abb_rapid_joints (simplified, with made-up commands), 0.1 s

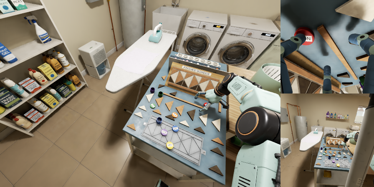R joints -9 54 51 11 63 -125, 639 160 34, 1 20 -98, -64 76 15, 93, tips 0 -55 147, 47 27 146, -47 27 146. Torso joints 202. Base. Camera 37 256 665, 51 38 -77, 60 -80 0
MoveAbsJ [-9.4,54.2,50.8,11.0,62.8,-125.0], v10, fine, tool0;
g_MoveTo 93.2;
Set_thumb [0.0,-54.8,147.1];
Set_index [47.3,27.2,146.4];
Set_middle [-47.2,27.3,146.3];
Set_torso [201.8];
Set_base [0.0,0.0,0.0];

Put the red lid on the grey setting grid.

MoveAbsJ [-8.0,53.8,51.9,11.6,62.7,-126.5], v100, fine, tool0;
g_MoveTo 95.4;
Set_thumb [0.0,-56.5,146.5];
Set_index [47.6,27.3,146.4];
Set_middle [-47.5,27.5,146.3];
Set_base [0.0,0.2,0.0];
